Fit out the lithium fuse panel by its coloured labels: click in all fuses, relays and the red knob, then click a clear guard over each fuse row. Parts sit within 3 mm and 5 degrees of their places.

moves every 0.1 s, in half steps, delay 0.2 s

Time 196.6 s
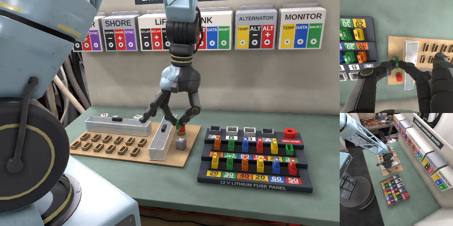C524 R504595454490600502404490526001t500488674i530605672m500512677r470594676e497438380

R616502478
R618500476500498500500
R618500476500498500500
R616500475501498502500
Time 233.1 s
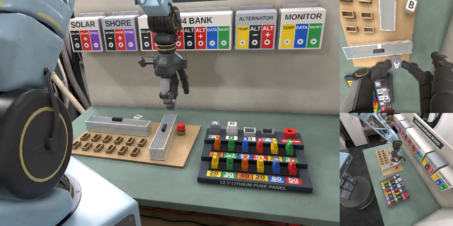C524 R500593490501600507519493598021t500477675i530598676m500521677r470594676e470445407

R600500457500436500500
R602500456498436501500
R605500456500436500500
R605500456500434500500
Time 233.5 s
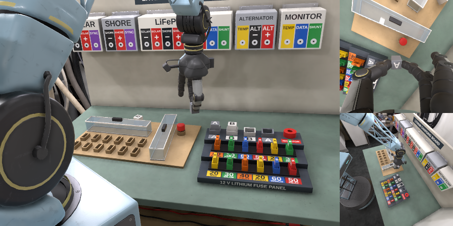C524 R518593483499600507480493598021t500477675i530598676m500521677r470594676e484445402

R605498456499434498500
R603500457499434498500e570520467
R603502457500434500500e567522467
R602500456500434500500e568524464
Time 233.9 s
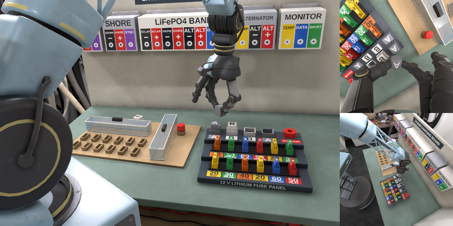C524 R539593474496600505438494578021t500477675i530597676m500521677r470594676e501448394

R594502459500440500500
R577508467499450498500
R553514477499464498500
R530518490502476499500
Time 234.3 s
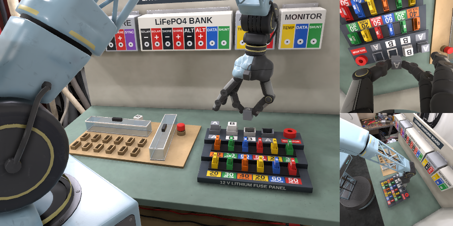C524 R560593465495600502410494543021t500477675i530597676m500521677r470594676e514453387

R514516495502486499500
hold
hold
hold
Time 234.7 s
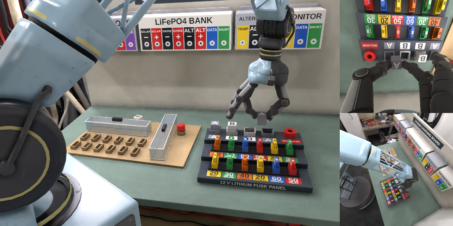C524 R568597461495600501403494524021t500477675i530597676m500521677r470594676e521457384

hold
R515506496500500503500
R528514494499502506500
R531522494
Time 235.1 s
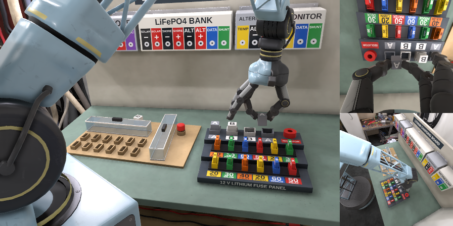C524 R567597461495600501403495524021t500477675i530597676m500521677r470594676e521457384

R518522497500502503500
R504516499
R502516499
R500516500
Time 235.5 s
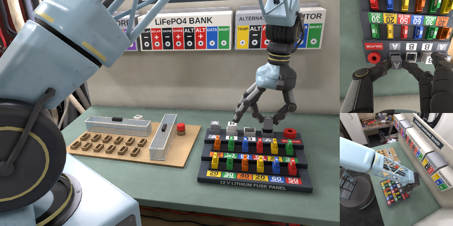C524 R572600461492600501403492525021t500477675i530597676m500521677r470594676e525461385

R500514500
hold
hold
hold
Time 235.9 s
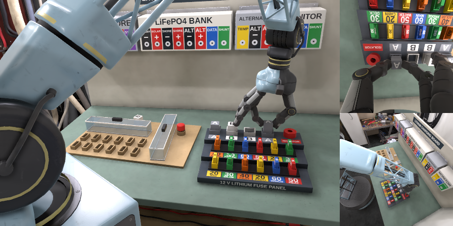C524 R572603460492600501404492525020t500477675i530597676m500521677r470594676e526463385

R500514500
R500526500
R500536500
R499540498t500534483i500499500
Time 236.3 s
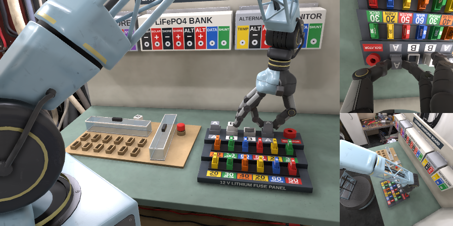C524 R572604460492600501404492525020t500478674i530597676m500521677r470594676e527463386

R499538498
hold
R498516501t500534483i500498501
R498504501
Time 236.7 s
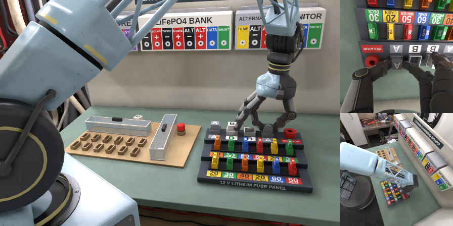C524 R573606460492600501404492525020t500478674i530596676m500522676r470594676e528465386

R498500501
R498498501
R498498501
hold
hold
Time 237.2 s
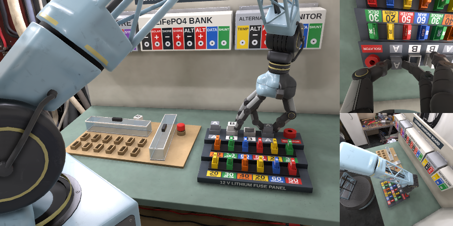C524 R573606460492600501404492525020t500477674i530594677m500521677r470594676e527464386

Rt500519492m500471487
Rt500501500m500499500
Rt500499500m500500501
Rm500501500
Rt500500499
Rt500500499i500502499m500501499r500502499
Rt500499499m500501499
Rm500501500
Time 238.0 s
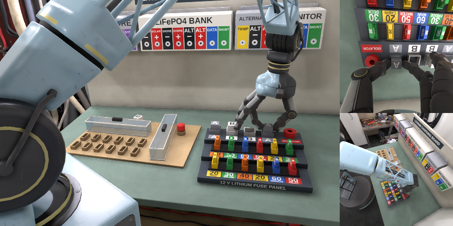C524 R572606460492600501404492525027t500474675i530595676m500524677r470595676e527464386

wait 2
R500492500
R500480500
R492464503
R477454510
R452454523500502500500t500498501i500511494m500502500r500511495
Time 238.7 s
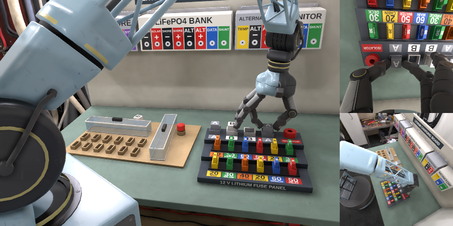C524 R572603460492600501404492525028t500473674i530596676m500525677r470596675e526462385

R423466538500506500500t500497501i500517490m500503500r500519490
R405480547500510500500i500522486m500503501r500517490
R395492550499510498500t500497501i500517488m500503501r500516489
R396496548499510498500i500512491r500512491
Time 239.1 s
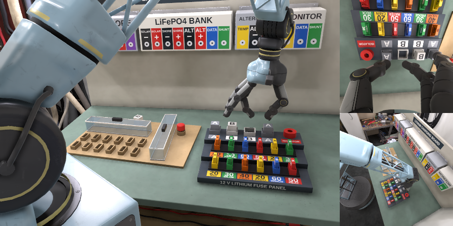C524 R564596465492600502404492527030t500472675i530604672m500526677r470605671e520457386

R395500550500510500500i500507494r500509493
R396498551500510500500r500505496
R396498551500510500500i500503498r500502498
R393500551500510500500e442492539
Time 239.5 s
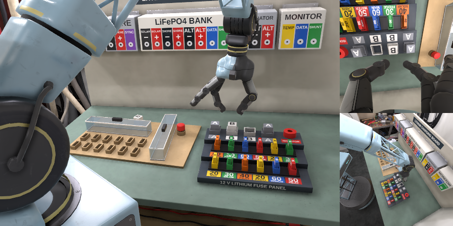C524 R542595475493600502406493534035t500470675i530622659m500528678r470622659e510453392

R395502550500508500500
R395500550499508498500r500503497
R396498551499510498500
R396498551500510500500
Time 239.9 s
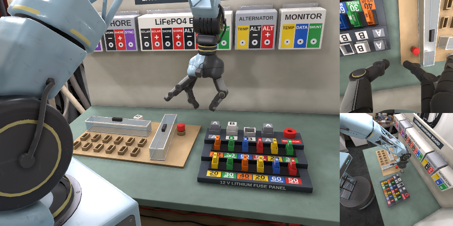C524 R518595487494600502409494541035t500470675i530625657m500528678r470621660e496451402

R397500550502510499500
R396500548502510499500
R395500550500510500500
R396504551500510500500
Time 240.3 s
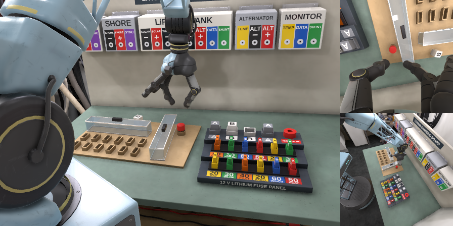C524 R500595496495600502412495547035t500470676i530625657m500528678r470622659e487451408

R397512550499510498500
R396522548499508498500
R399536546502508499500
R419548539502508499500
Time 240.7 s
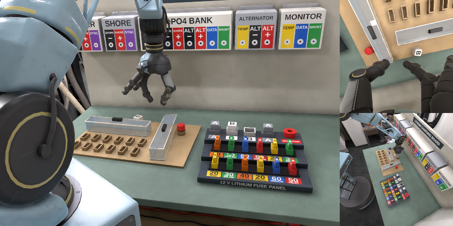C524 R479596506496600502416496553036t500470676i530625657m500528678r470622659e476454416

R442556526502508499500
R468552517500506500500
R486540505500504500500
R496524501
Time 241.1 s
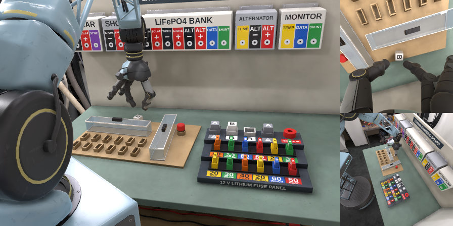C524 R462605514497600502419497558036t500470676i530625657m500528678r470622659e467461425

hold
R500502500
hold
hold
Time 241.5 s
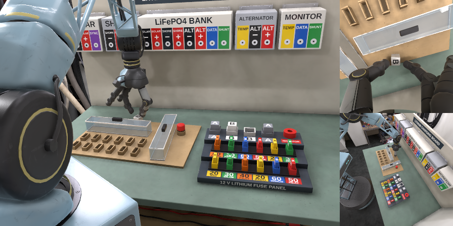C524 R460611515497600502420497560036t500470676i530625657m500528678r470622659e465465428

R502510503500492500500
R506520505500486500500
R506528505500488500500
R503524500
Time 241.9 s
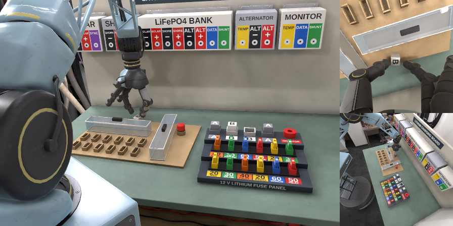C524 R460613516497600501417497556036t500470676i530625657m500528678r470622659e466466429

R499516498
R499512498
hold
R500502500
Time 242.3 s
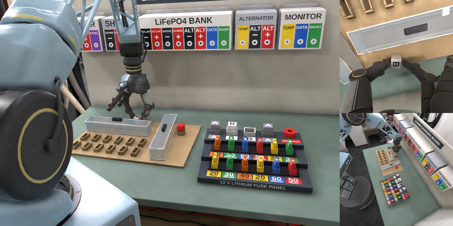C524 R460616516497600501416497554036t500470676i530625657m500528678r470622659e467468431

hold
Rt500503500m500496500r500502498
Rt500506500m500495500
Rt500509500m500495500
Rt500504500m500495500
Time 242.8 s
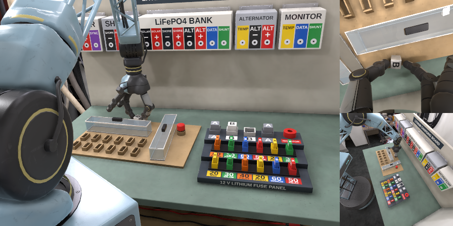C524 R460617516497600502416497554033t500471675i530625657m500527678r470622659e467469431

Rt500504500m500495500
Rt500506498i500499501m500488496
Rt500520492i500496504m500467485r500499500
Rt500533483i500493506m500451470r500496503
Rt500536480i500491507m500448465r500493506
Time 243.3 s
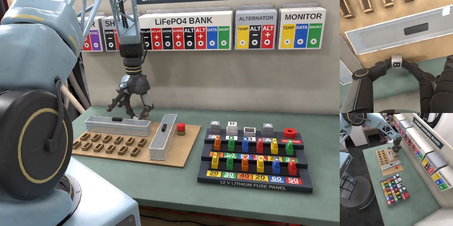C524 R460617516497600502416497554024t500475676i530625657m500523679r470621660e467469431

Rt500537480i500490508m500447465r500494504
Rt500536481i500493505r500496503
Ri500497502r500496503
R500494500i500498501r500494504
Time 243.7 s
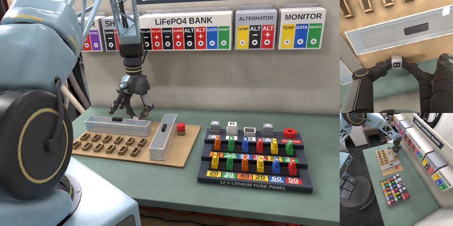C524 R460617516497600502416497554020t500478674i530612667m500521677r470613667e467469431

R500484500i500497502r500497502
R503468498i500496503
R508450494t500535482i500495503r500499500e498468477
R523436488500502500500i500498501e503458468
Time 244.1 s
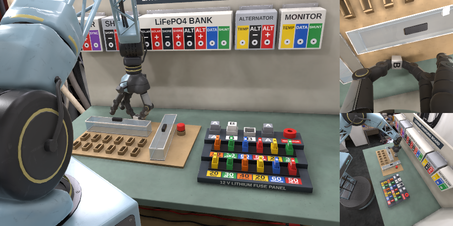C524 R460616516497600502416497554020t500478674i530608670m500521677r470607671e467468431

R543428477500508500500i500501499r500497501e513452458
R565432466500516500500i500499500r500495503e523450450
R582444456498528501500i500497501r500494503e525454451
R588458451500534503500i500496502r500494503
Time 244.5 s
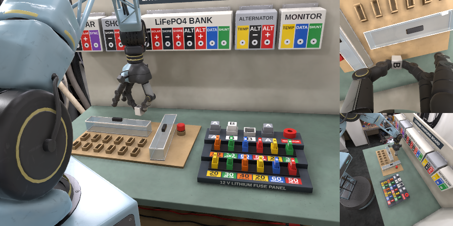C524 R466602513498600502418497557020t500478674i530606672m500521677r470605671e469458422

R593472447500538500500i500495502
R596480448500538500500i500495502r500496502
R596486448500538500500
R597492446500538500500i500495502r500496501
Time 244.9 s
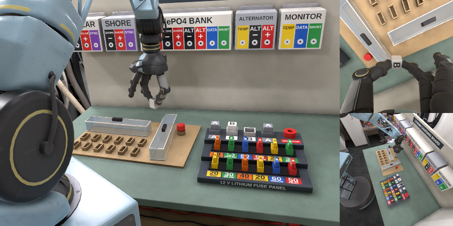C524 R484594503498600503433496575020t500478674i530600674m500521677r470599675e474450412

R599496445500538500500
R596498445498538501500
R599500445498538501500
R597500446499538498500
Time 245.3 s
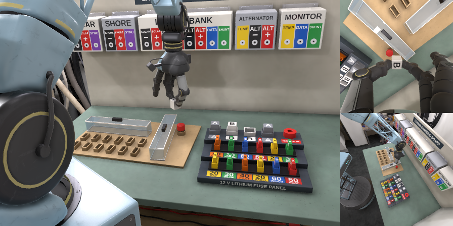C524 R504593492498600504456495590020t500478674i530595676m500521677r470594676e481447406

R597498446500538497500
R596498448500538500500
R599500445500538500500
R597500446500536500500
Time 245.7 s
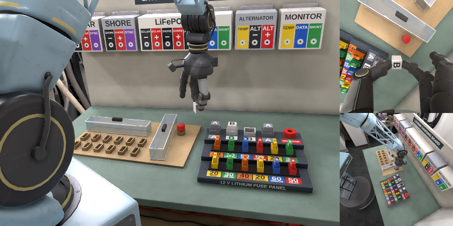C524 R521593482499600504478496597020t500478674i530594676m500521677r470594676e485446403

R596498448500536497500e523502488
R588502451500534497500e521506492
R576508458500530500500e522508496
R554514469500522500500
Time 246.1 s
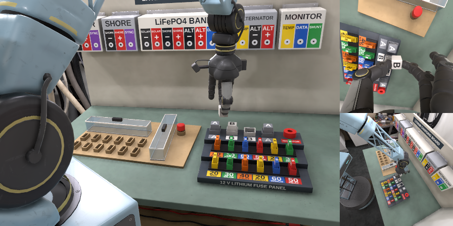C524 R541593471500600505504495600020t500478674i530594676m500521677r470594676e491446399

R531516484500516500500
R512516493
R503508498499504498500
hold
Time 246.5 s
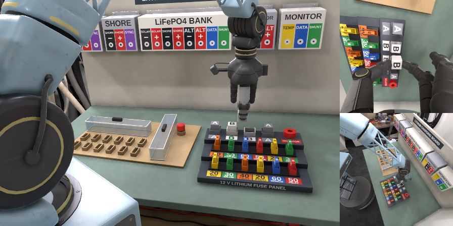C524 R553595465501600505521495598020t500478674i530594676m500521677r470594676e495448399

hold
R500500500
hold
hold
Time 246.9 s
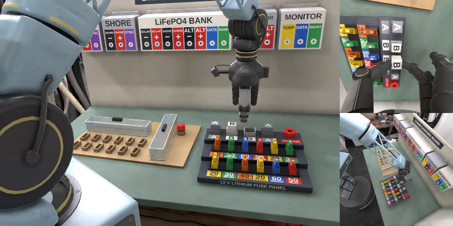C524 R553596464501600505523495597020t500478674i530594676m500521677r470594676e495449399

R515506496
R528514491503498500500
R530522490
R518524494
